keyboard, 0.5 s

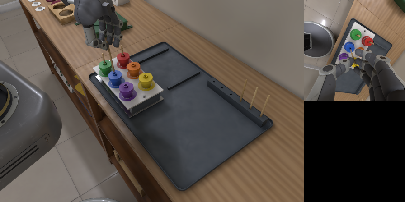R -174 449 694, 10 98 17, 50 -20 85, 2, tips 0 -13 176, 30 10 177, 0 12 179, -30 9 178. Camera 690, -4 73 68, 100 6 0

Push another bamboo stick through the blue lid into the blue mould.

> d1 f39 w2 k1 x2
